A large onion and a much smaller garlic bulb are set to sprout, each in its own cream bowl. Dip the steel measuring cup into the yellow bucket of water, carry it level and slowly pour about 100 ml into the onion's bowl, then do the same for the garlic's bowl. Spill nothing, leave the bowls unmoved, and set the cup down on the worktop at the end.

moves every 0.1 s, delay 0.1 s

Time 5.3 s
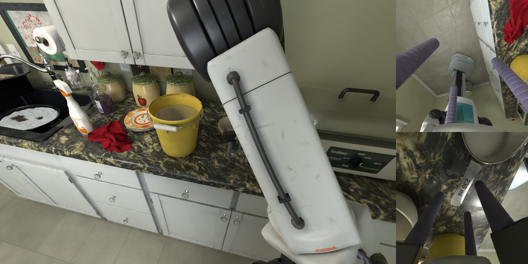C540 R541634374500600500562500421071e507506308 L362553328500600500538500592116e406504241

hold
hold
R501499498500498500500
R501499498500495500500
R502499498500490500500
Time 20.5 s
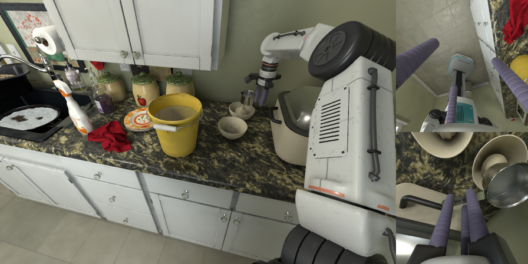C540 R575605434500600498416501554029e573523336 L362553328500600500538500592116e405504240

R513506514502491500500
R508503508502494500500
R504500503501496500500
R501499500
R500498499
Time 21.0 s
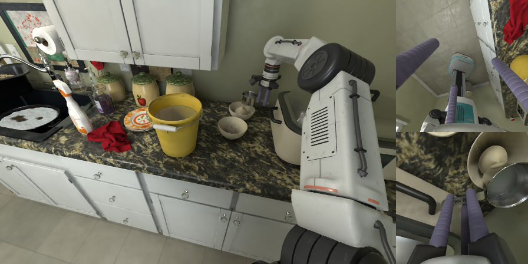C540 R580609440501600499409501542029e574534342 L362553328500600500538500592116e405504240

hold
hold
hold
hold
R498497497501500501500
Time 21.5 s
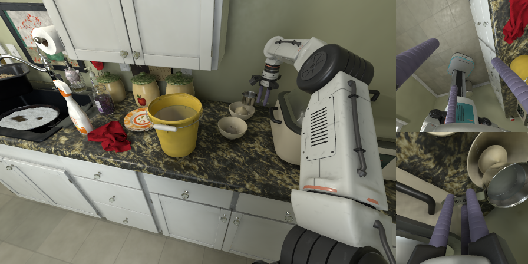C540 R580609440501600499409501542029e573534342 L362553328500600500538500592116e405504240

hold
hold
hold
hold
hold
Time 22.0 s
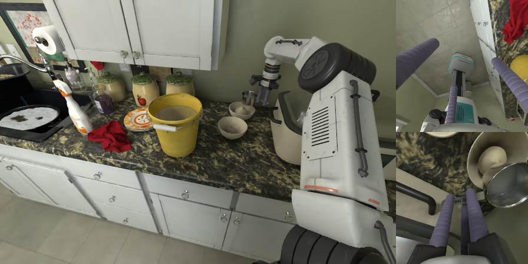C540 R580608440500600500409500542029e574534342 L362553328500600500538500592116e405504240

hold
hold
hold
hold
hold
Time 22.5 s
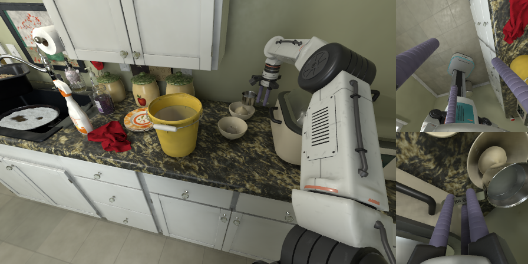C540 R580608440500600500409500542029e574534342 L362553328500600500538500592116e405504240

hold
hold
hold
hold
hold
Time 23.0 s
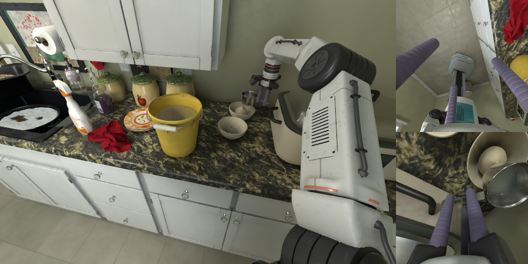C540 R580608440500600500409500542029e574534342 L362553328500600500538500592116e405504240

hold
hold
hold
R500497498502500498500
R500497499503500497500
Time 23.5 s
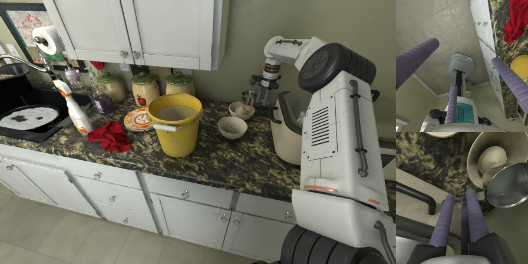C540 R580608440500600500409500542029e574534342 L362553328500600500538500592116e405504240

R499497500505500494500
R499497500506500491500
R499496501507500490500
R500496501508500490500
R501496500508500490500
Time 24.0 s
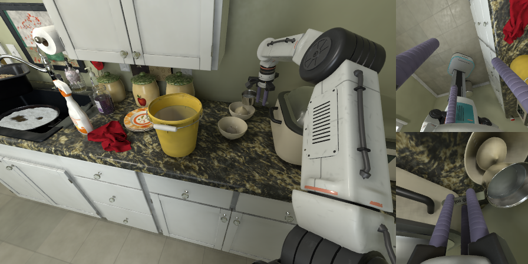C540 R580608441515598510410509543029e570526338 L362553328500600500538500592116e405504240

R500495499507500490500e479486495
R500495498507500490500e477487496
R499495498507500491500e478489497
R499495498507500491500
R500495498506500491500
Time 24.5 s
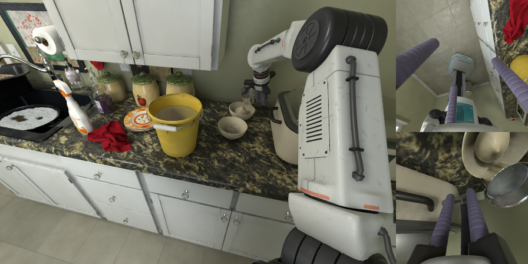C540 R580607442533592522413520545029e560517334 L362553328500600500538500592116e406504240

R499495498506500491500
R499496499506500492500
R499496498505500494500
R499497498503500495500
R500497498503500496500
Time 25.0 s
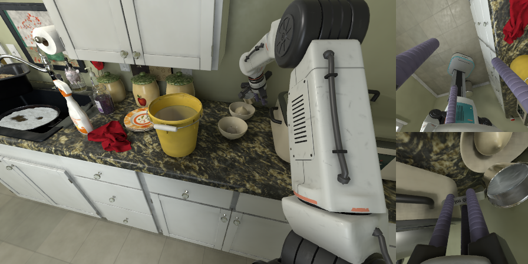C540 R580606442546584531417528547029e549513331 L362553328500600500538500592116e406504240

R499497498503500497500
R499497498502500497500
R499498498502500497500
R499498498503500497500
R499497498503500497500
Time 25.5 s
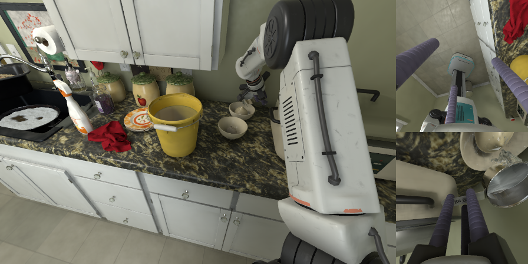C540 R580605442551579534419532548029e543512331 L362553328500600500538500592116e406504240

R499497498502500497500
R499497498502500497500
R499498498503500497500
R499498498503500497500
R499497498502500497500
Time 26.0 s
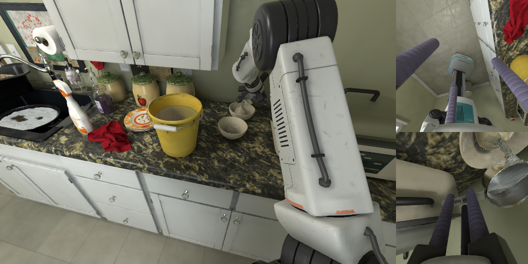C540 R580605441556574537420535550029e537512330 L362553328500600500538500592116e406504240

R499497498503500497500
R499497498503500496500
R499498498503500496500
R499498498503500496500
R499498498503500496500
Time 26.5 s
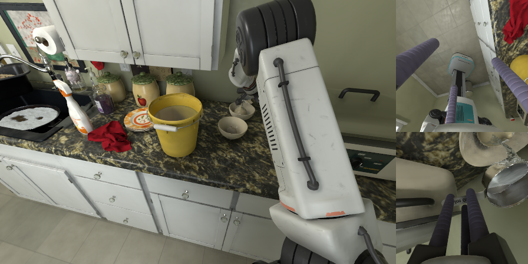C540 R579605441560569540423538551029e530513329 L362553328500600500538500592116e406504240

R499497498503500496500
R499498497503500496500
R499498498503500496500
R499498498503500496500
R499498498503500496500
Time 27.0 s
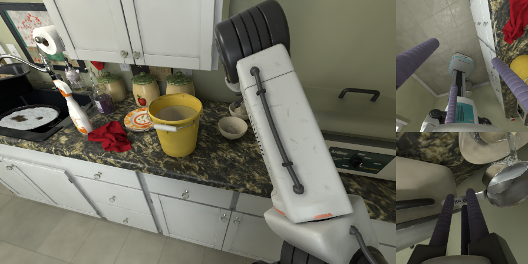C540 R579605441565562544426541553029e521516329 L362553328500600500538500592116e406504240

R499498498503500495500
R499498498504500495500
R499499497504500495500
R499499497504500494500
R498498498504500494500
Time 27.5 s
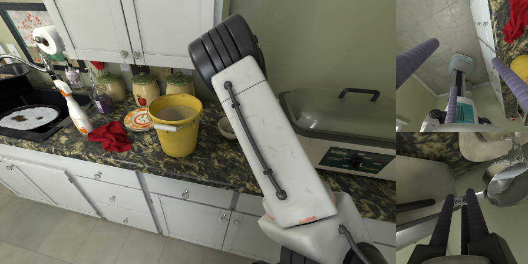C540 R579605441571553547430544556029e511521328 L362553328500600500538500592116e406504240

R498498498504500494500
R498499497504500494500
R499499497504500493500
R499499497505500493500
R498500498504500494500
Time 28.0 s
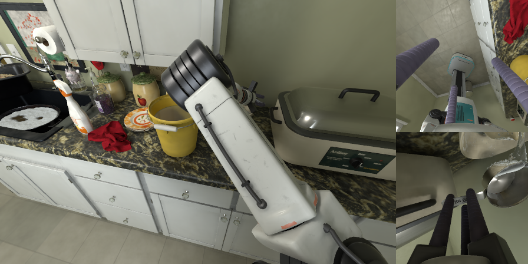C540 R578605440576541551435548559029e499530327 L362553328500600500538500592116e406504240

R498499498503500496500
R500498498502500497500
R501499498
R500499498501500500500
R500498499
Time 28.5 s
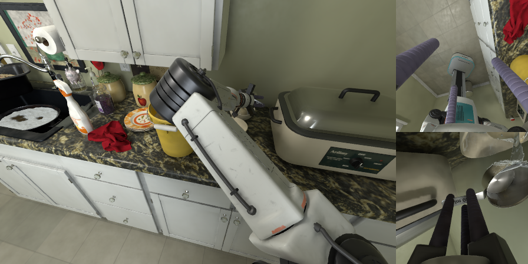C540 R577605440578534552438549561029e492538326 L362553328500600500538500592116e406504240

hold
hold
hold
hold
hold
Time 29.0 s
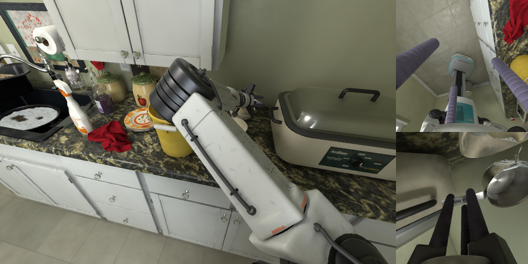C540 R577605440578534552438549561029e492538326 L362553328500600500538500592116e406504240

hold
hold
R501499499
hold
hold
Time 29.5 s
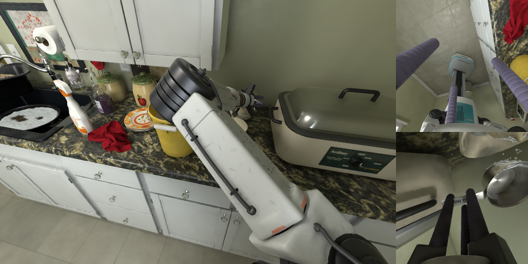C540 R577605440578534552438549561029e492538326 L362553328500600500538500592116e406504240

hold
hold
hold
hold
hold
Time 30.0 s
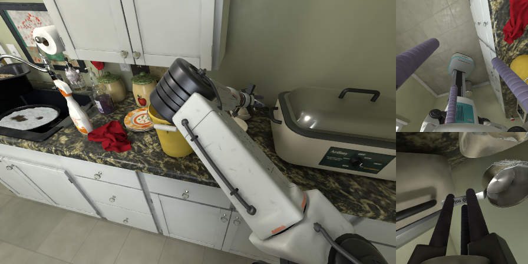C540 R577605440578534552438549561029e492538327 L362553328500600500538500592116e406504240

hold
R501499499499500502500
R501498500497500504500
R503497500495500507500
R504498500494500510500
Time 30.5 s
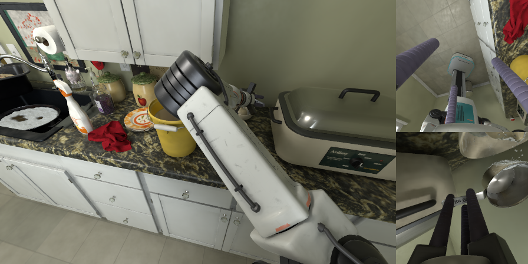C540 R578605440577539551436549560029e495535327 L362553328500600500538500592116e406504240

R504497501492500513500
R503497502491500515500
R503497501491500516500
R503497500491500516500
R502496500491500516500
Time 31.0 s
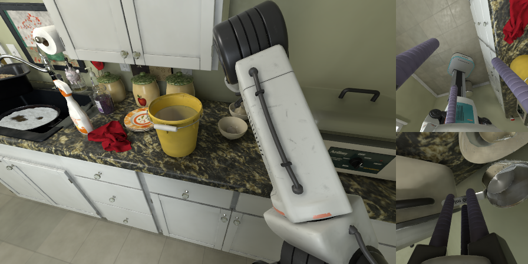C540 R579605441564564542425540553029e521516329 L362553328500600500538500592116e406504240

R502496501490500516500
R502496500490500515500
R501496499491500515500
R500495499491500515500
R499494497491501515500
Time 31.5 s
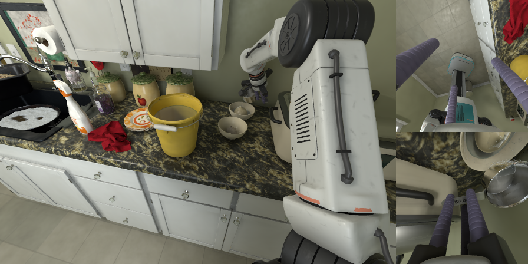C540 R580603442542587527415526546029e551513331 L362553328500600500538500592116e406504240

R495493492493504514500
R491492487495507511500
R485490481497511508500
R480489475498515506500
R476487472498517504500
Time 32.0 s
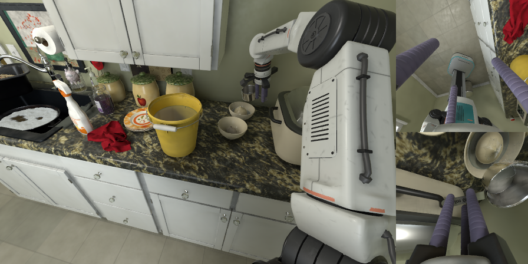C540 R575600436525596513418513555029e562515331 L362553328500600500538500592116e405504240

R475487472499518504500
R475488473499518504500
R476488474499518504500
R475487475499518503500
R474486476499518503500
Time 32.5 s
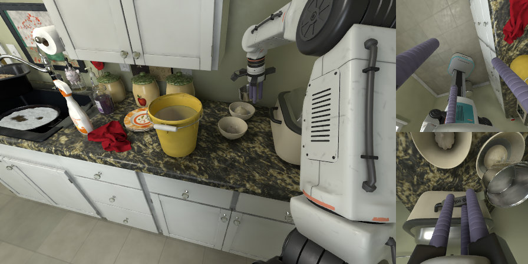C540 R562594422520598504440509579029e555506324 L362553328500600500538500592116e406504241

R474487477499518504500
R474487478499518504500
R475487480500518504500
R475488480501518504500e481493489
R475488481502517504500e481493488
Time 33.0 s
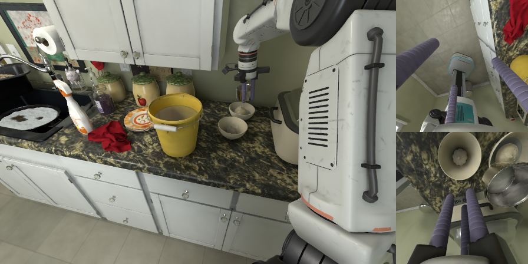C540 R548587411514599498469507595029e547500317 L362553328500600500538500592116e406504241

R474487482502517503500e484493488
R475487484502518503500e485494489
R476487485502518503500
R477487485502517504500
R477487486502517504500
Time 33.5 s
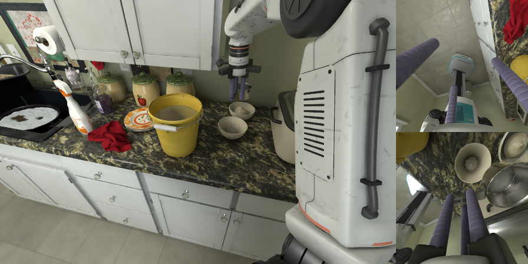C540 R536582403508600498499502600029e538495308 L362553328500600500538500592116e406504241

R477487487501518504500
R476487488501518503500
R471487491501517504500
R464487492500516506500
R456487494499515507500
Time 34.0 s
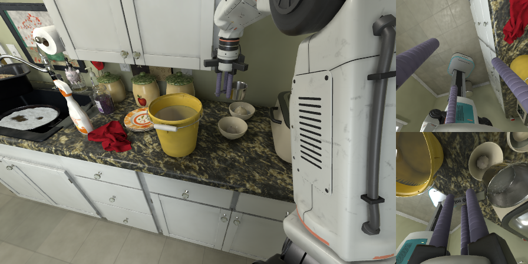C540 R520575397499600499535501594029e532493301 L362553328500600500538500592116e406504241

R450488497498515508500e484506505
R447488498497514509500e484508508
R445488498497514509500e487507509
R445487499497514509500e489507509
R447488499497514510500e489508510
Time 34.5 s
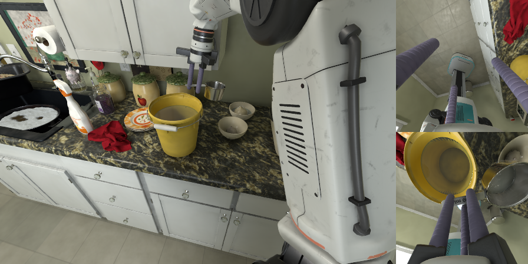C540 R492568395484599496559513580029e525495301 L362553328500600500538500592116e406505241

R448488499497515510500e488508509
R450488500497514510500e488508508
R456489500498512509500
R465491500498511507500
R477493500499507505500
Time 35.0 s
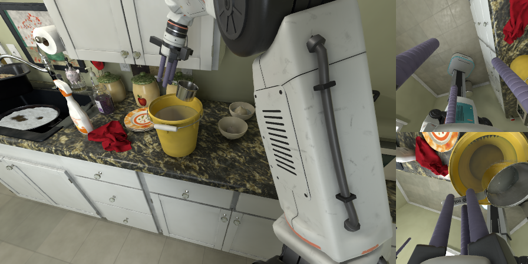C540 R465563395467594497574528561029e519498303 L362553328500600500538500592116e406504241

R487495500500504503500
R495497499
hold
hold
hold
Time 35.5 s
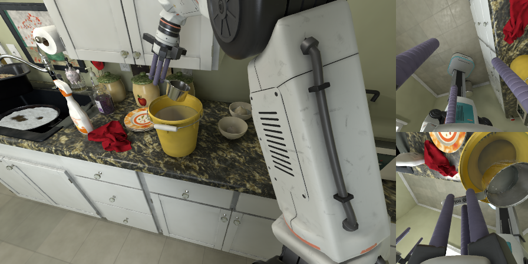C540 R460561395463593498576532557029e517498303 L362553328500600500538500592116e406504241

hold
hold
R502499499
hold
hold
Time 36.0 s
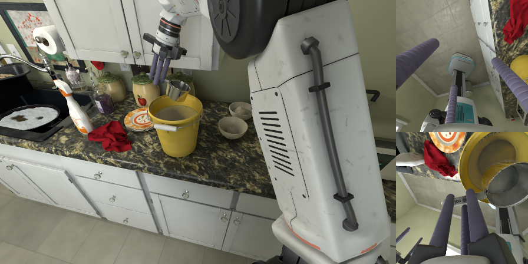C540 R460561395463593498576532557029e517498303 L362553328500600500538500592116e406504241

R501499499
hold
hold
hold
hold
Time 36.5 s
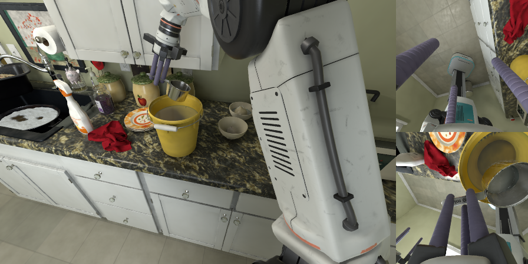C540 R460562395463593498576532557029e517498303 L362553328500600500538500592116e406504241

hold
hold
hold
hold
hold
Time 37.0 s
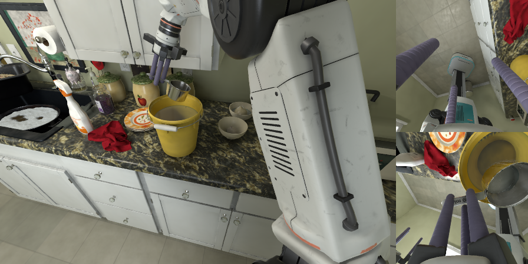C540 R460562395463593498576532557029e517498303 L362553328500600500538500592116e406504241

hold
hold
hold
hold
hold
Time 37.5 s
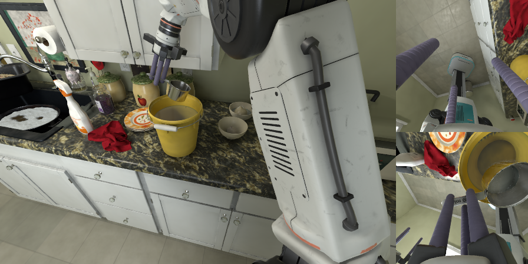C540 R460562395463593498576532557029e517498303 L362553328500600500538500592116e406504241

hold
hold
hold
hold
hold
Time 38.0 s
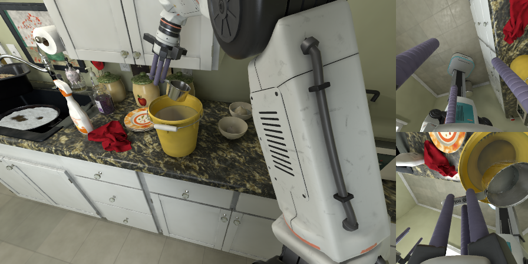C540 R460562395463593498576532557029e517498303 L362553328500600500538500592116e406504241

hold
hold
hold
hold
R502501499500500501500
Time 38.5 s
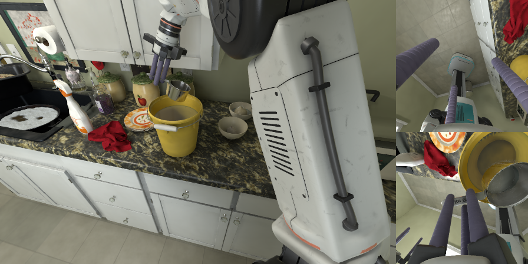C540 R460562395463593498576532557029e517498303 L362553328500600500538500592116e406504241

R502503499499500504500
R504507499499500507500
R505511499500500510500
R506517498500500512500
R506523498499500511500
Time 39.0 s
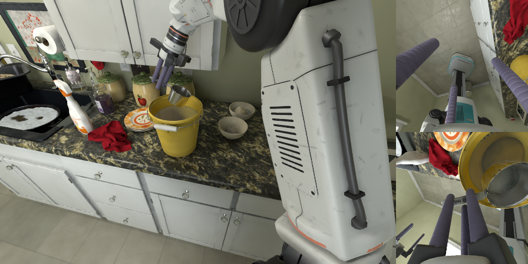C540 R461566395452588497571541557029e522497304 L362553328500600500538500592116e406504241

R505528499499500509500e509503511
R504531499500500506500e503505511
R502531499500500503500e499506511
R501529498e496507511
R501524498e494507510
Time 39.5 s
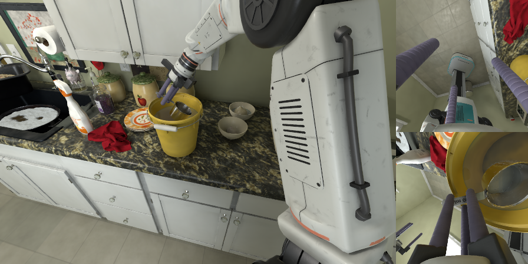C540 R463583395441581496565551556029e527497308 L362553328500600500538500592116e406504241

R501519498e495507508
R501513498
R500509499
R500504499
R501501499
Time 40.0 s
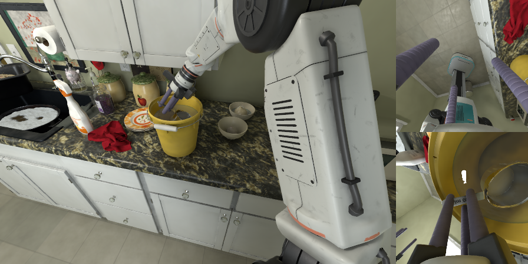C540 R463591395441581496566550556029e526499310 L362553328500600500538500592116e406504241

R501498499
R501495499
R501490498
R500487498
R500485499
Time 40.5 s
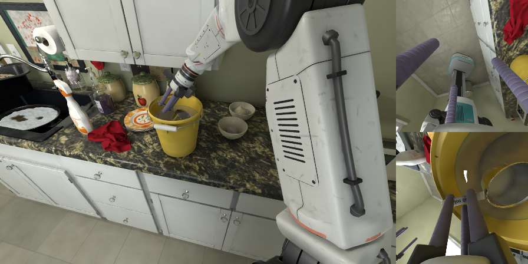C540 R463589395441581496566550556029e526499310 L362553328500600500538500592116e406504241

R500483499
R500483499
R500485499
R500488499e497501500
R500490499e496501501
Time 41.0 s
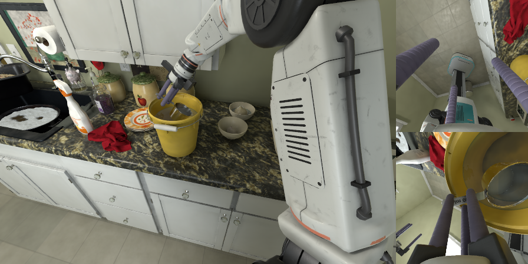C540 R463581395441581496566550556029e528497308 L362553328500600500538500592116e406504241

R500491499e497501501
R499491499
R499491498
R500491498
R500491499500500499500
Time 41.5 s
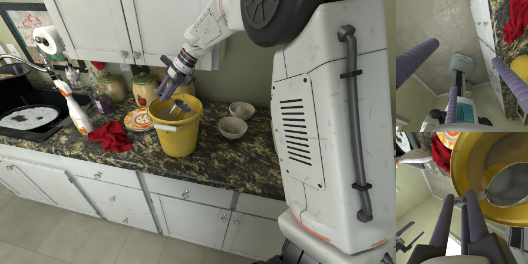C540 R463578395441581496566550556029e527497307 L362553328500600500538500592116e406504241

R499491499500500497500
R498492498501500495500
R498492498501500492500
R498492499501500490500
R498493499501500488500
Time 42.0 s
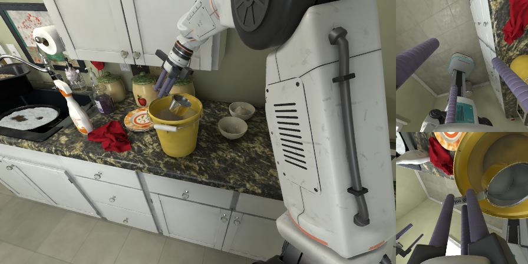C540 R462573395449586496570544556029e524497305 L362553328500600500538500592116e406504241

R498494498501500487500
R499495498501500487500
R500496499501500487500
R501497499501500487500
R501499499501500487500
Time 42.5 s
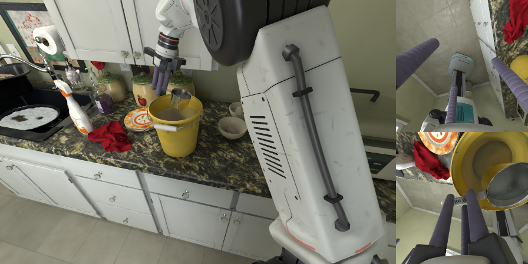C540 R461571395471596498578525557029e514500304 L362553328500600500538500592116e406504241

R502501499501500487500
R504502499501499487500
R507502498501498488500
R514502499500496490500e489510504
R522501499500494493500
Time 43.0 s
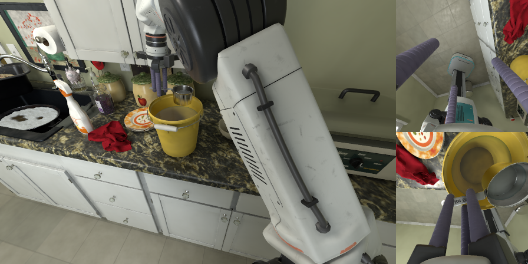C540 R463572395494600499581505559029e505505304 L362553328500600500538500592116e406504241

R531499499501492495500
R538498499501489497500
R543497500500487499500
R545498500500487499500
R546498500500487499500e518492500
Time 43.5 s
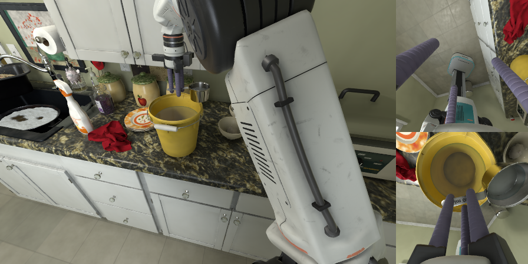C540 R481572396500600500568500574029e510501302 L362553328500600500538500592116e406504241

R546498500500486499500e518493501
R545499500500487499500e520493503
R544502500500487499500e520494503
R539509499500487499500e517496504
R532517498500488499500e513498505
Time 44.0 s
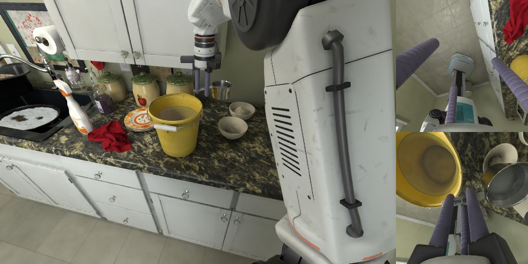C540 R505574397500600500546500589029e521495300 L362553328500600500538500592116e406504241

R524525497500489499500e508500505
R518533495500490499500e505502507
R513539495501491499500e503503509
R512541494501491500500e502504511
R512540494500490500500e502506512
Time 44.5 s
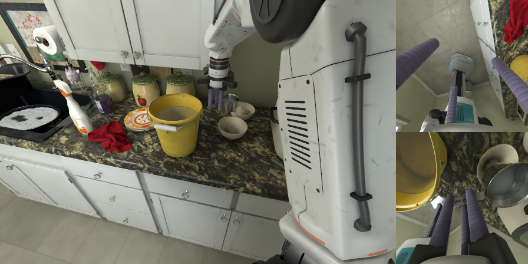C540 R516592395500600499528500596029e528495302 L362553328500600500538500592116e406505241

R511538495500491500500e502507514
R509532496501493499500
R508524497501495499500
R505515497501496500500
R503508498
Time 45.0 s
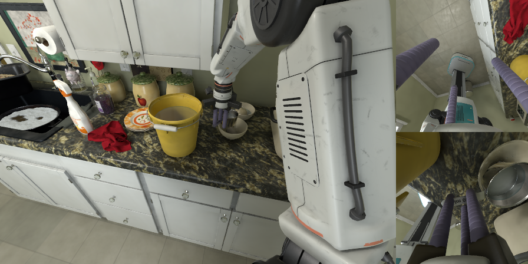C540 R521610394500600499514501599029e529497308 L362553328500600500538500592116e406504241

R501502498
hold
R500498499
hold
hold
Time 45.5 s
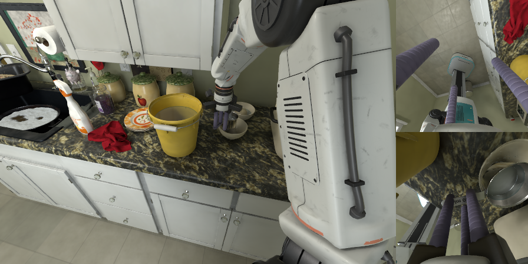C540 R522612394500600500513500599029e530497309 L362553328500600500538500592116e406504241

hold
hold
R499498498
hold
R500498499
